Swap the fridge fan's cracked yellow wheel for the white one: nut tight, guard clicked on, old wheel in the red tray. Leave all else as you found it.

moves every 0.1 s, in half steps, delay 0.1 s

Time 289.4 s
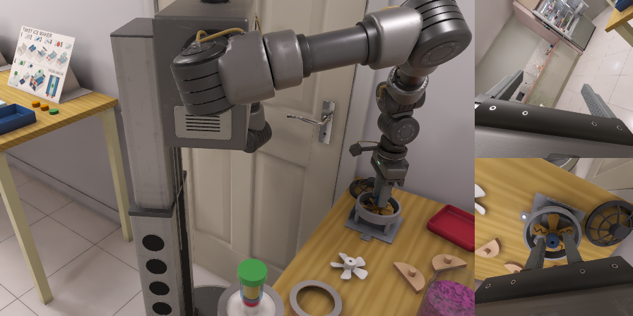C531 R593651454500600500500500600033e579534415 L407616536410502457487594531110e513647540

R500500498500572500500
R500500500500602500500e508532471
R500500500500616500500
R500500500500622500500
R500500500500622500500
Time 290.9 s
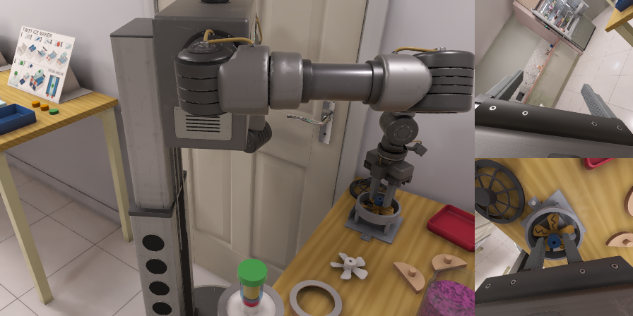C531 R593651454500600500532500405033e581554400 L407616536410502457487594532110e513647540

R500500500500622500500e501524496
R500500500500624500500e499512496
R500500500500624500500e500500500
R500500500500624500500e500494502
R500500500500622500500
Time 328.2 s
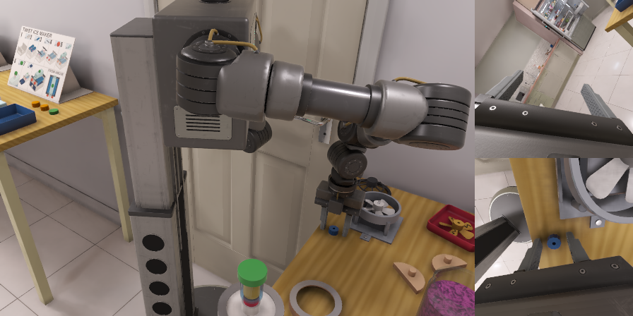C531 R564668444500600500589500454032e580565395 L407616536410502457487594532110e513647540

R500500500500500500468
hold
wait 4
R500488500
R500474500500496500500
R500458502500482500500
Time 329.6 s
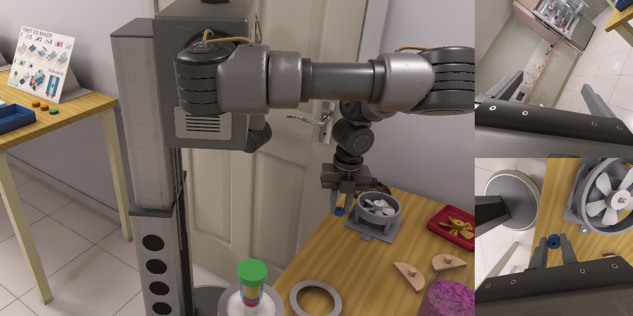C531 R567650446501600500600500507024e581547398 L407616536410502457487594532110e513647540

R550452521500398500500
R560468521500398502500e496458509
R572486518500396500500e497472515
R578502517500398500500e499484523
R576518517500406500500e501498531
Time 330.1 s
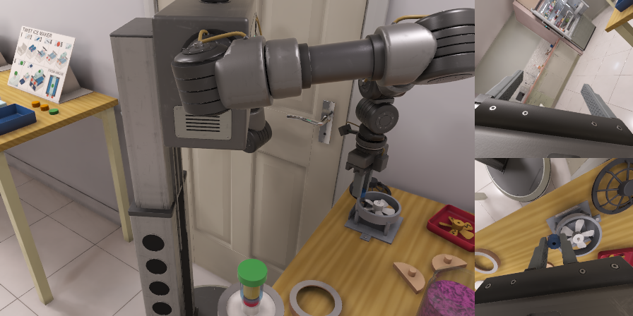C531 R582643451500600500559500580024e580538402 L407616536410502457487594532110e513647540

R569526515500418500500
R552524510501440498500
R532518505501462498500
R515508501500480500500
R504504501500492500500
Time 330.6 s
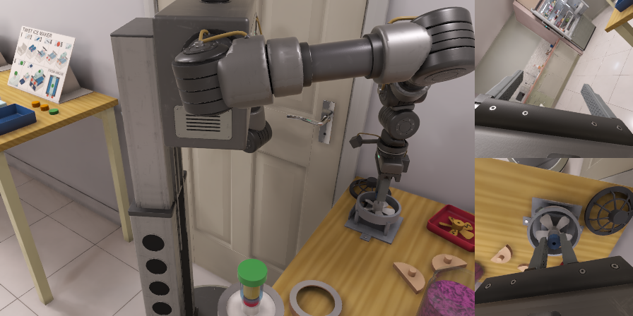C531 R593648453500600500517500598024e580539407 L407616536410502457487594532110e513647540

hold
hold
hold
R498502499
R493506497
R493512497
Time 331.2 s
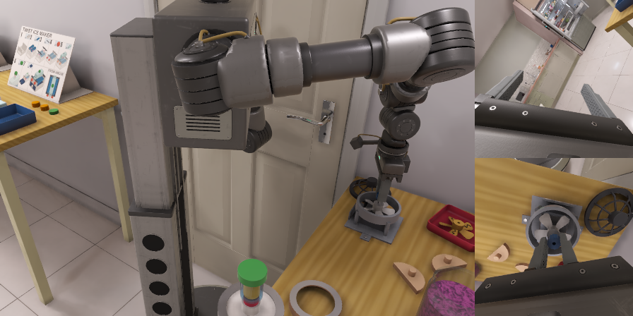C531 R593648454500600500517500599024e580540407 L407616536410502457487594532110e513647540

R498514499
R500514500
R500512500
R500508500
hold
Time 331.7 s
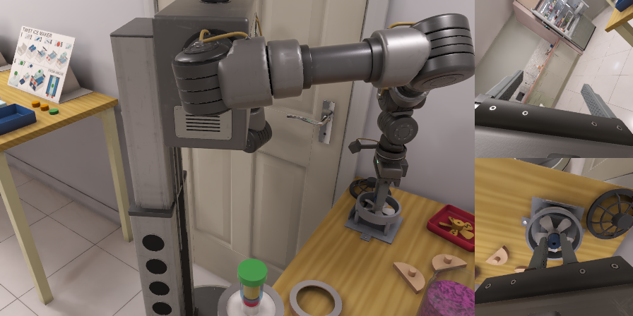C531 R593651453500600500517500599024e581542407 L407616536410502457487594532110e513647540

hold
hold
R498504500500524500500
R498504500500552500500
R498504500500586500500
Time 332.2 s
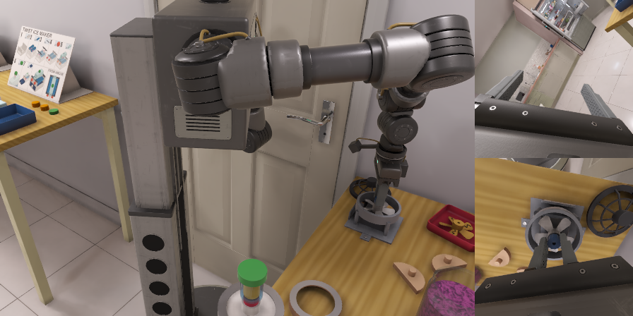C531 R593651453500600500532500595024e581543407 L407616536410502457487594532110e513647540

R498504500500608500500
R498504499500622500500
R498504499500624500500
R498502499500626500500
R497502497500626500500
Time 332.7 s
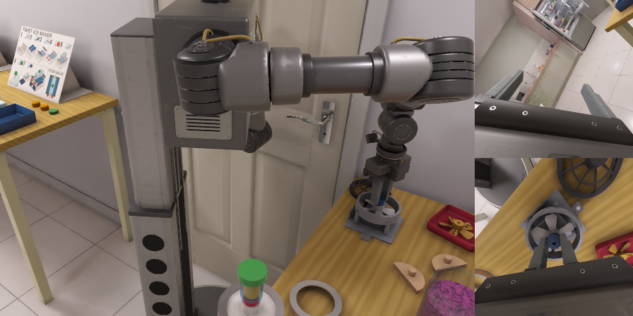C531 R593651454500600500596500528024e581550403 L407616536410502457487594532110e513647540

R497502497500624500500
R495502497500624500500
R495502497500626500500e500528490
R493502497500626500500
R493502497500624500500e499510494
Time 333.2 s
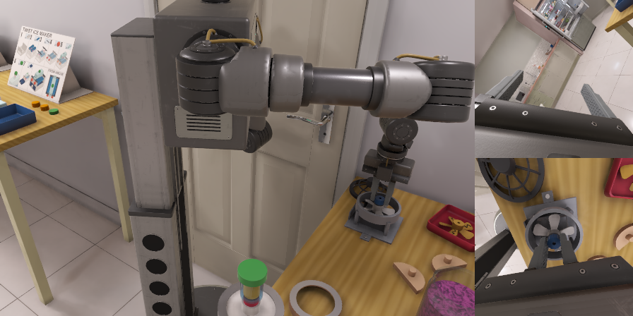C531 R594651454500600500572500430024e581557400 L407616536410502457487594532110e513647540

R493502497500624500500e499506496
R491502498500624500500e500496500
R491502498500624500500e500498498
R492500500500624500500e500506498
R492500500500624500500e500500500
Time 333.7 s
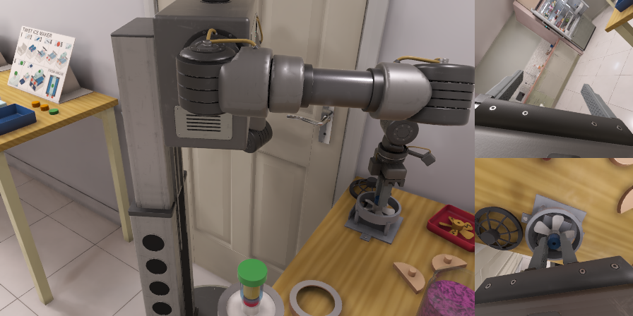C531 R594651453500600500476500403024e581557399 L407616536410502457487594532110e513647540

R492500500500624502500e499506496
R492500502500622500500e500500502
R492500502500624500500e500504500
R493500504500624500500e498498499
R493500504500626500500e500500500 Le501496498
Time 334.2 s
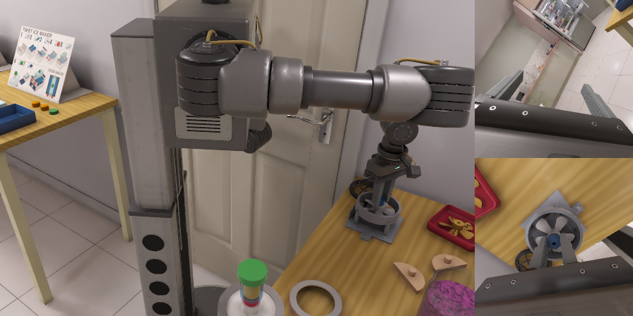C531 R593651453500600500404500472024e581557399 L407616536410502457487594532110e513647540

R495500503502622500500e499502496
R495500503502602500500e502496501
R495500503500582500500
R497498503500562500500
R497498503502548500510
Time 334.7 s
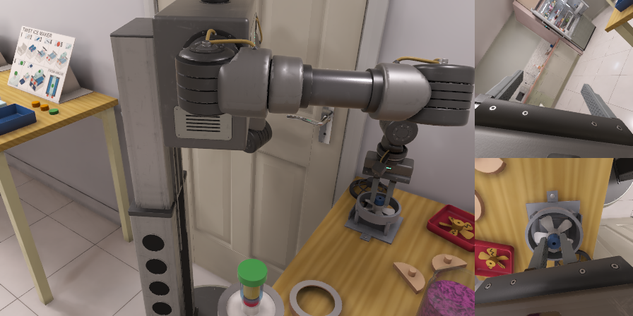C531 R593651453500600500413500549024e581557399 L407616536410502457487594532110e513647540

R497498503502528500500
hold
R497498503500502500500
R500500500500494500500
R500500500500464500500
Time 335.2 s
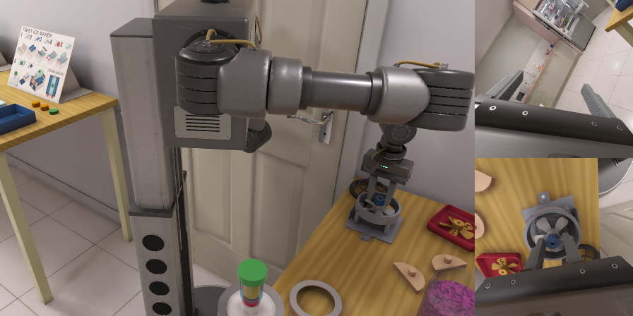C531 R592651453500600500419500559034e581558399 L407616536410502457487594532110e513647540

R502500500500428500500e502476510
R500500500500400500500
R500498502500386500500
R498500500500378500500
R500500500500376500500e501472512
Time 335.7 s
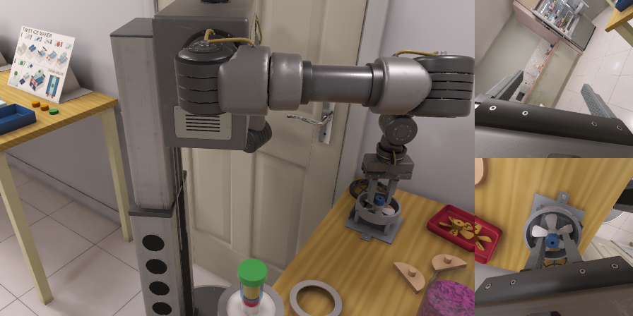C531 R593651454500600500402500482034e581553401 L407616536410502457487594532110e513647540

R500500498500376500500
R500498500500378500500
R500500500500376500500e499468515
R500500500500376500500
R500500500500376500500
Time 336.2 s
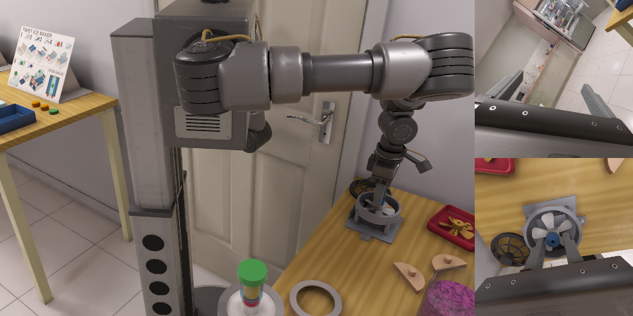C531 R593651453500600500467500406034e581545405 L407616536410502457487594532110e513647540

R500500500500378500500e497470521
R500500500502376500500
R500498500502378500500e497484507
R500498500500378500500e500502500
R500500500500378500500e500506502
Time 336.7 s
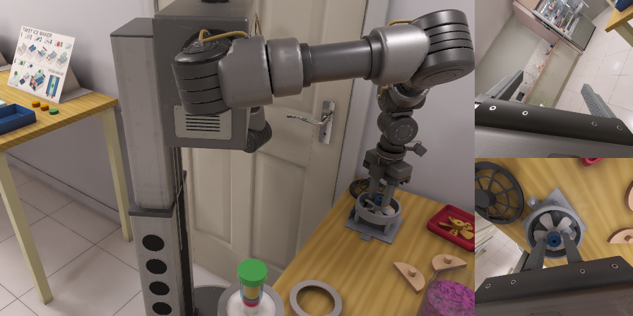C531 R593651453500600500564500423034e581541408 L407616536410502457487594532110e513647540

R500500500500376500500e500504502
R500500500500376500500e500498500
R500500500500376500500e500500500
R500500500500376500500e500500500
R500500500500376500500e500502500
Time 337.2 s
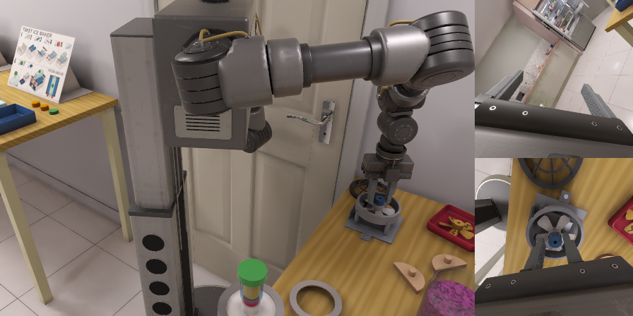C531 R593651453500600500598500517034e581541408 L407616536410502457487594531110e513647540

R500498500500382500500
R500500500500402500500
R500500500500426500500
R500500500500458500500
hold
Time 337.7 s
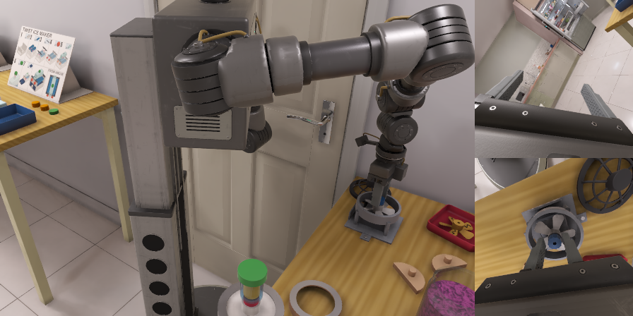C531 R593651453500600500560500580034e580538410 L407616536410502457487594532110e513647540

hold
R498500499500500500467
hold
R500500500
hold
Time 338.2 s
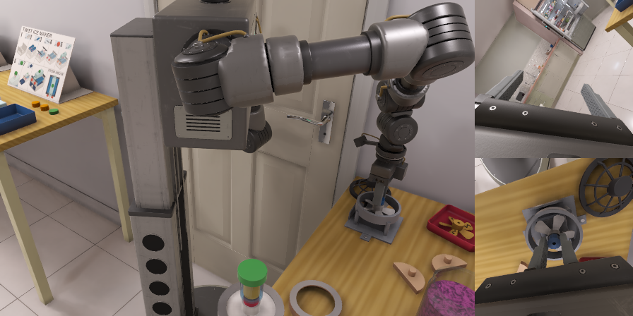C531 R593651454501600500559500581024e580538410 L407616536410502457487594531110e513647540

R500500498500508500500
R500500498500538500500
R500500498500572502500
R500500498500600502500
R497500497500616500500
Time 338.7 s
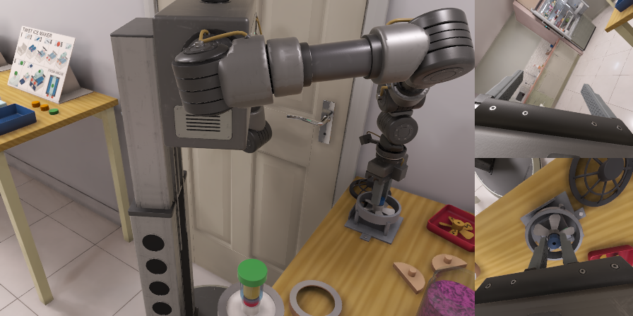C531 R593651454501600500586499551023e581541408 L407616536410502457487594531110e513647540

R497500497500624500500
R497500497500626502500
R495500497500626502500
R495500495500626502500
R493500496500624502500
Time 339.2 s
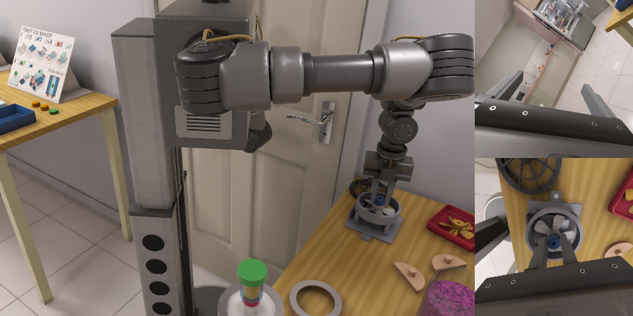C531 R594651454500600500587500451023e581549403 L407616536410502457487594531110e513647540

R493500496500624502500
R493500497500624502500e501528487
R491500498500626502500
R491500498500626502500
R491500498500624500500e497522486
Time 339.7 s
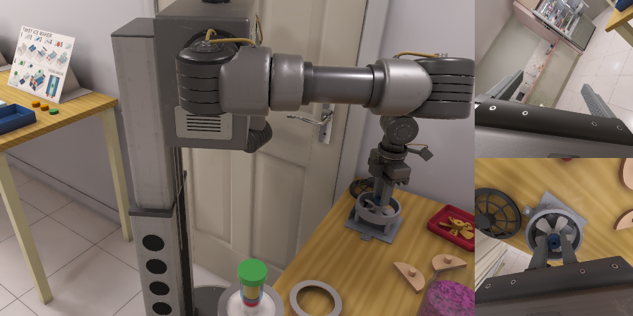C531 R594651453500600500501500400023e581556400 L407616536410502457487594532110e513647540

R490500500500624500500e500506498
R490500500502624500500e501506498
R490500502502626500500e499498496
R490500502502624501500e501504498
R493500504502624500500e500502498
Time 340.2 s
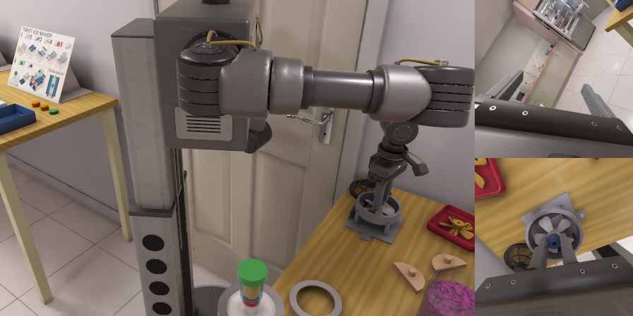C531 R594651453500600499414500449023e581557400 L407616536410502457487594532110e513647540

R493500504502624500500e499504496
R493500504502626500500e499506494
R495500505502620500500e500498498
R495500505502600500500
R497500505502574500500
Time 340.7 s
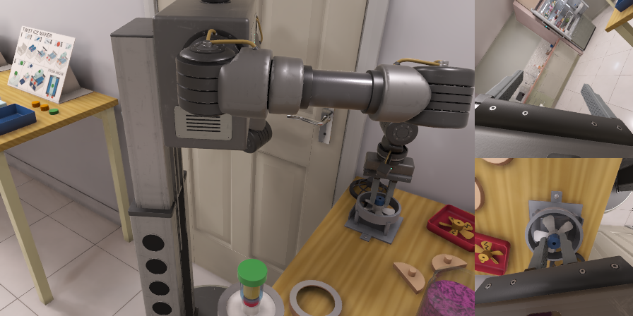C531 R593651453500600500410500544023e581557399 L407616536410502457487594532110e513647540

R497500505502540500500
hold
R497500505501504498500
hold
hold
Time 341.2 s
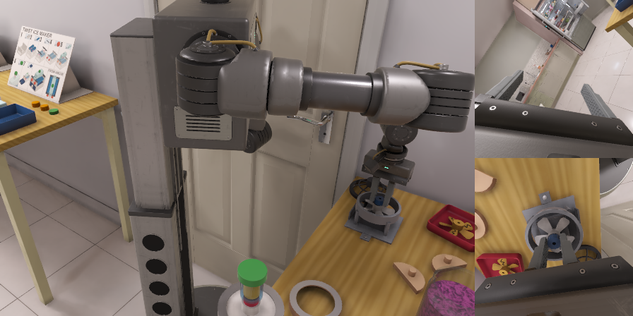C531 R593651453499600500420500560023e581559399 L407616536410502457487594532110e513647540

hold
R497500505500498498510
hold
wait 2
R500500500
hold
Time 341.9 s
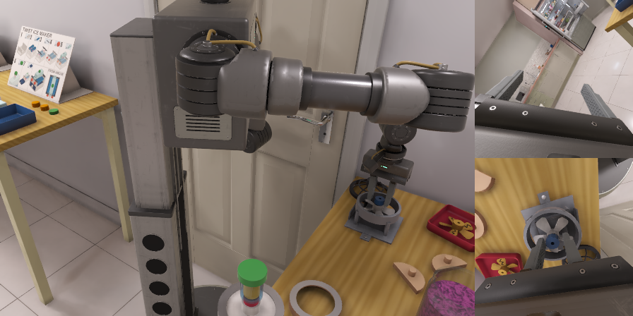C531 R592651454500600500420500560033e581559399 L407616536410502457487594532110e513647540

R501500498502482500500
R500500500500446500500e501486506
R500500500500412500500
R500498502500390500500
R500498500500380500500e502468510
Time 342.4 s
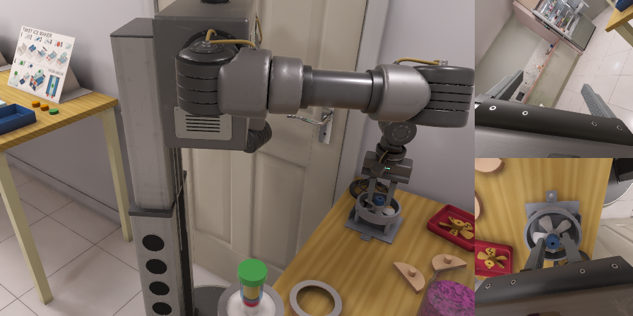C531 R593651453500600500403500523033e581556400 L407616536410502457487594532110e513647540

R500500500500376500500
R500500500500378500500
R500500500500378500500e500468516
R500498500500378500500
R500500500500376500500
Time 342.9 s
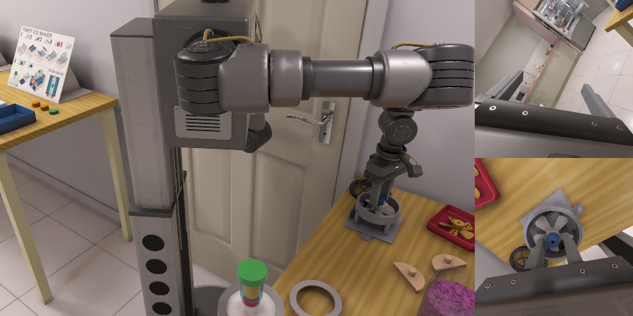C531 R593651453500600500431500428033e581548404 L407616536410502457487594532110e513647540

R498500500500376500500
R500500500500376500500
R500500500500378500500e496466519
R500500500500378500500e497480515
R500498500500376500500
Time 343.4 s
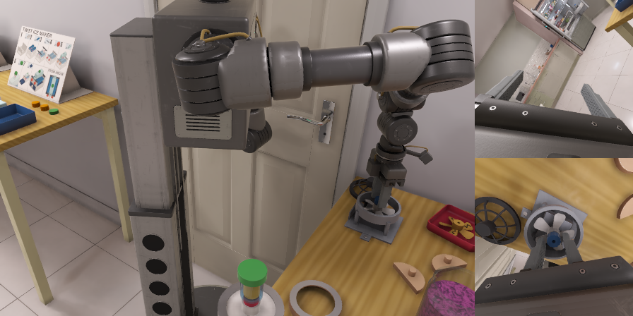C531 R593651453500600500528500404033e581541408 L407616536410502457487594532110e513647540

R500498500500378500500e500500500
R501498498500376500500
R500500498500376500500e501508496
R500500500500376500500
R498502500500376500500e501508496
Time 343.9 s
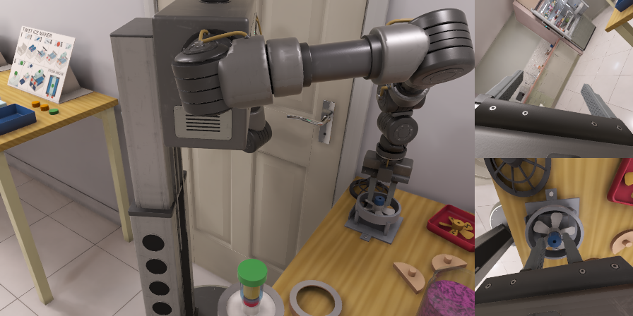C531 R593651453500600500597500475033e581541408 L407616536410502457487594532110e513647540

R500500500500376500500
R500500500500378502500e501502494
R502498500500388500500
R500500500500412500500
R500500500500442500500
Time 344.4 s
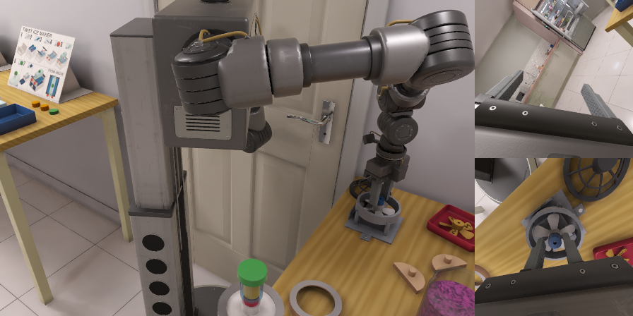C531 R593651453500600500573500568033e580540409 L407616536410502457487594532110e513647540

R498500500500472500500
hold
hold
R500500498500500500467
hold
R500500500
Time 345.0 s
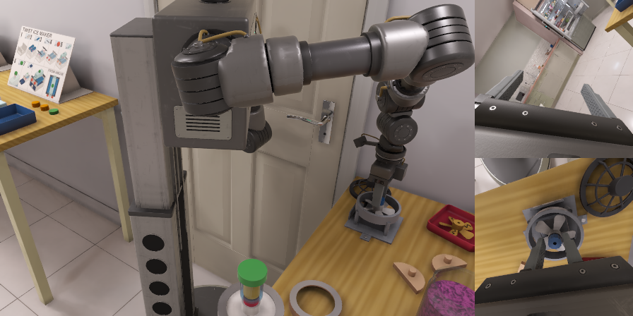C531 R593651453500600500559500580033e580539410 L407616536410502457487594532110e513647540

hold
hold
hold
R500500498499520502500
R500500498499556502500
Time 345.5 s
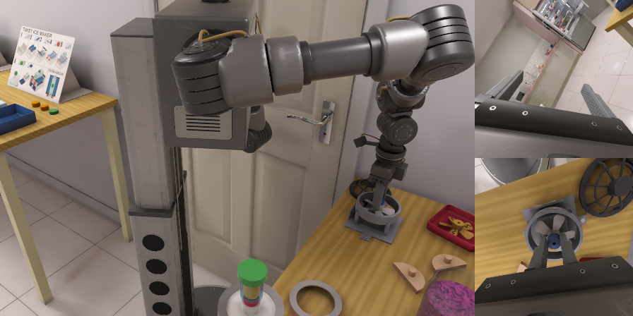C531 R593651454500600500562500578023e580539410 L407616536410502457487594532110e513647540

R500500498500590500500
R497500497500610500500
R497500497500620502500
R497500497500622502500
R497500497500622502500
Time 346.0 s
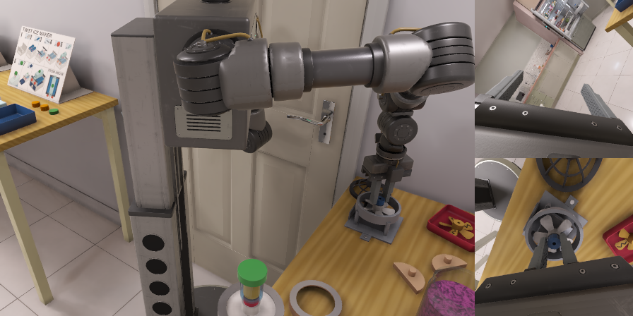C531 R593651454501600500600499501023e581546405 L407616536410502457487594531110e513647540

R495500495500624502500
R495500495500624502500
R493500496500624502500
R493500497500624502500e501528487
R491500498500622502500
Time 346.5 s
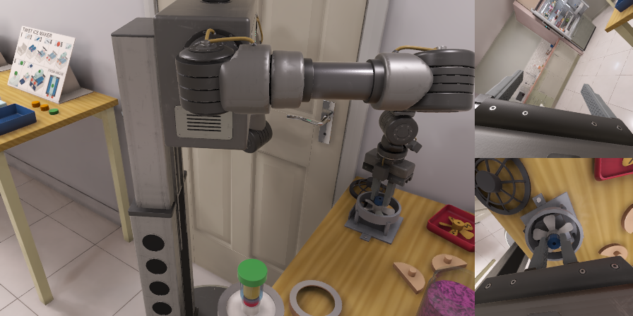C531 R594651454500600500551499414023e581553401 L407616536410502457487594532110e513647540

R491500498500624502500
R491500498500624502500e500528490
R490500500502624501500e501506496
R490500500502622500500e499502494
R490500502502624500500e500498498 Le500498500
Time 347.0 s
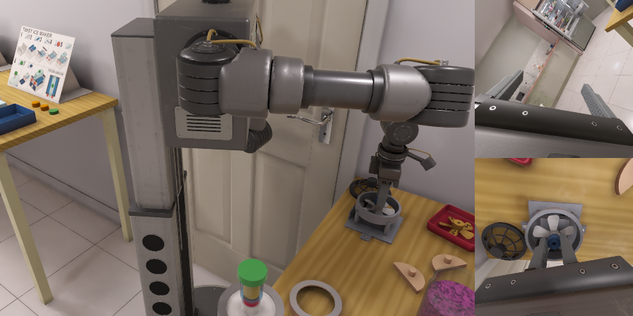C531 R594651453500600499451500413023e581557400 L407616536410502457487594532110e513647539

R490500502502622501500e501506498
R492500502502624501500e502504500
R493500504502622500500e499502496
R493500504502624500500e499508494
R495500503502624500500e499500496
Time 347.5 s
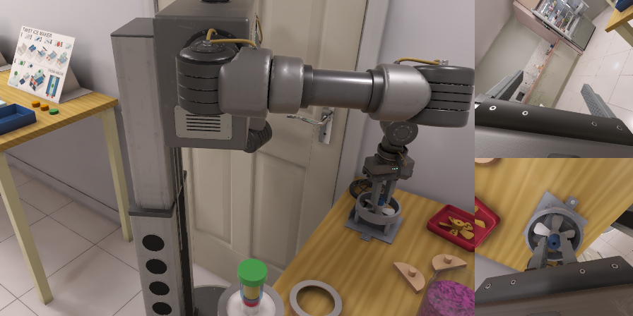C531 R593651453500600499400500499023e581557399 L407616536410502457487594532110e513647540

R495500505502612500500
R495500505502586500500
R497500505502556500510
R497500505502526500500
hold
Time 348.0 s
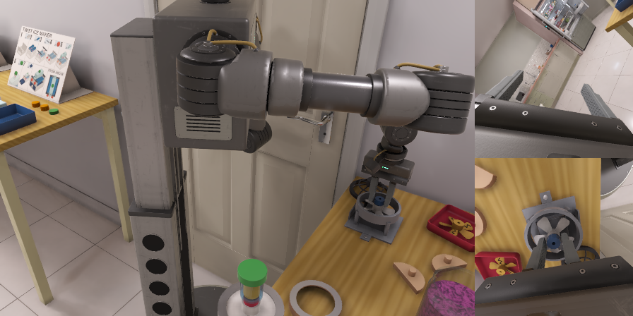C531 R593652453500600500420500559033e581560399 L407616536410502457487594532110e513647540

hold
R502500500500480500500e501488504
R501500498500446500500
R500498500500412500500
R498498500500390500500
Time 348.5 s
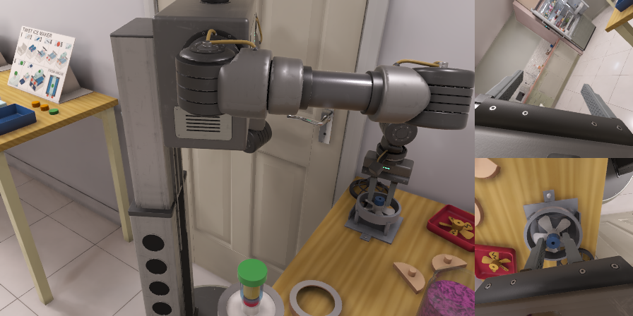C531 R593652453500600500405500532033e581557399 L407616536410502457487594532110e513647540

R500498502500380500500e503470514
R500500500500378500500
R500500500500376500500
R498500499500376500500e500470510
R500500500500376500500
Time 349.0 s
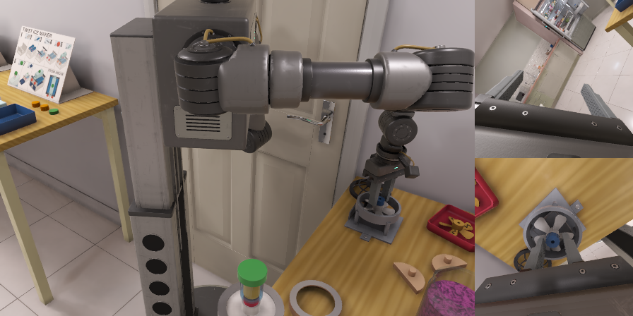C531 R593651453500600500424500435033e581550403 L407616536410502457487594532110e513647540

R500500500500378500500
R500500500500378500500e498470519
R500500500502378500500
R500498500502378500500
R500500498500376500500
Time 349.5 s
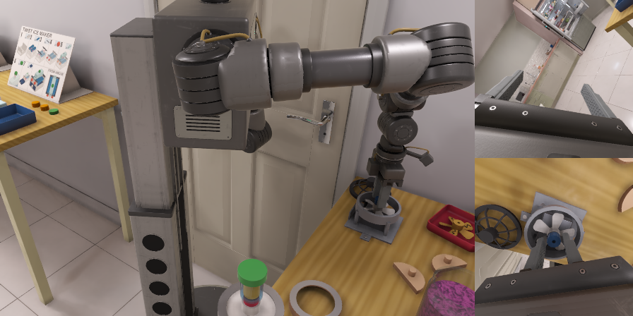C531 R593652453500600500517500401033e581543407 L407616536410502457487594532110e513647540

R500498498500376500500e498486511
R500500500500378500500e499496506
R500500502500376500500e500498500
R500500500500376500500e500504500
R500498500500376500500
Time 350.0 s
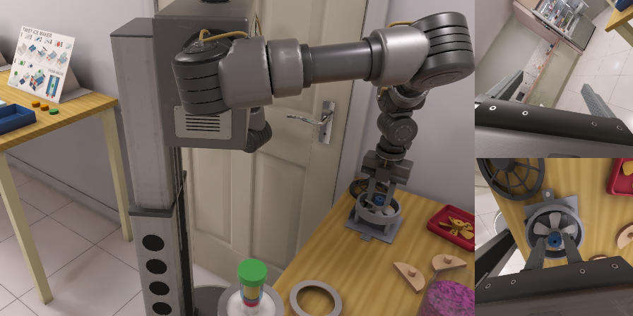C531 R593651453500600500594500466033e581541408 L407616536410502457487594532110e513647540

R500500500500376500500e500500500
R500500500500374500500e500498500
R500500500500378500500e501506496
R500500500500388500500
R500500500500412500500
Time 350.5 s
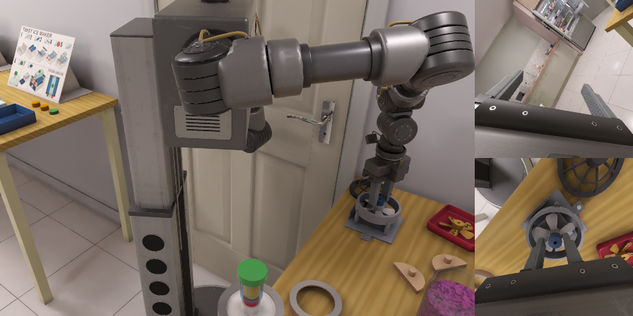C531 R593651453500600500578500562033e581541408 L407616536410502457487594532110e513647540

R500500500500444500500
R500500500500472500500
hold
hold
R500500498500502500467
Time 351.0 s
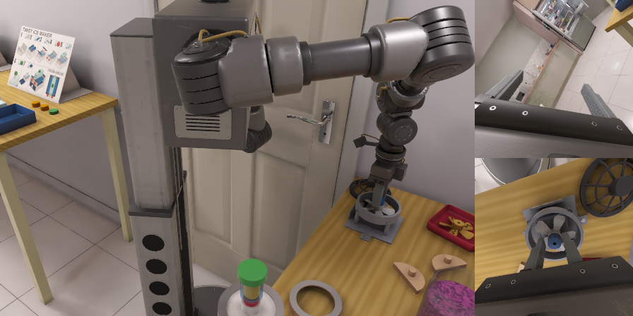C531 R593652453500600500559500580033e580539410 L407616536410502457487594532110e513647540

hold
hold
hold
hold
hold
R498498499500536502500
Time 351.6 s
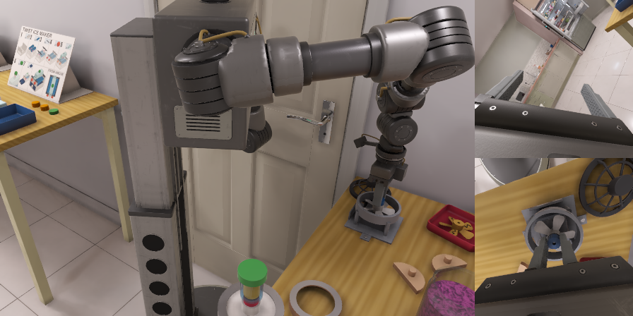C531 R593652454501600500560499580023e580540410 L407616536410502457487594532110e513647540

R498498499500574502500
R498498499500604500500
R497498497500616500500
R497498497500622502500
R497500497500624502500
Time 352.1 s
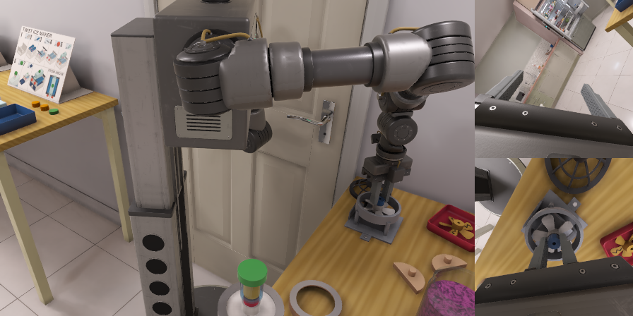C531 R593652454500600500599500513023e581545405 L407616536410502457487594531110e513647540

R495500497500626500500
R495500497500626502500
R493500497500626502500
R493498497500624500500
R493498497500626500500e499524488
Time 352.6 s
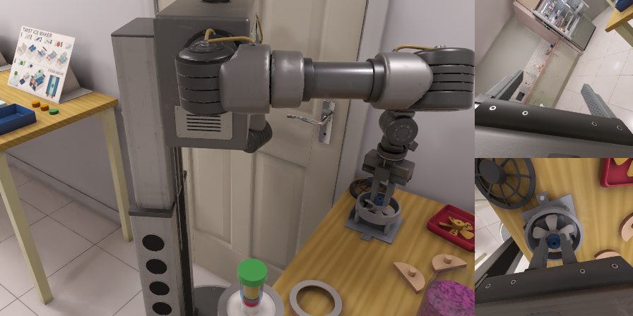C531 R594652454500600500560499420023e581553402 L407616536410502457487594532110e513647540

R491500498500626500500
R491500498500624500500
R492500500500624500500e498516492
R492500500500624500500e500506498
R492498500500624500500e500502498
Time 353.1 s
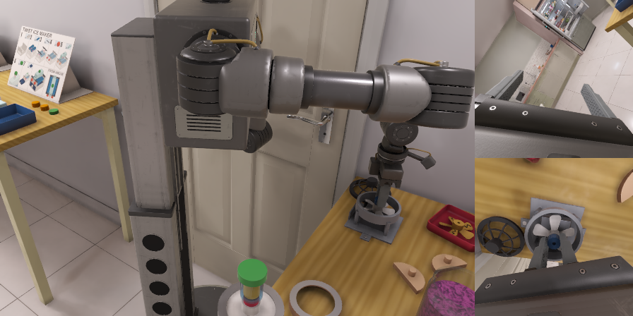C531 R594652453500600500461500408023e581557400 L407616536410502457487594532110e513647540

R492500502502624500500e499498496
R492500502502624500500e500500498 Le500498500
R492500502500626500500e500498502
R493500504502624500500e502506500
R495500503502624500500e500498500 Le500500500
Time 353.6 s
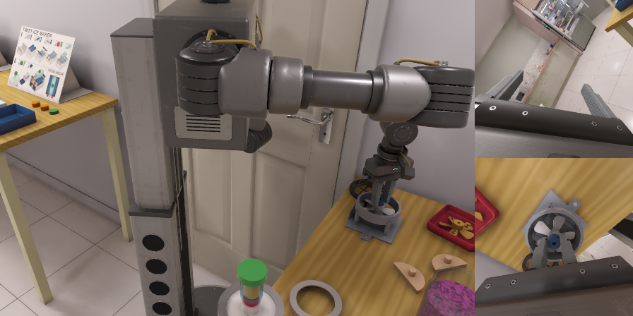C531 R593652453500600500401500488023e581557399 L407616536410502457487594532110e513648540

R495498503502620500500
R495500503500600500500e500510500
R497500503500576500500e500504502
R496498501500546500500
hold
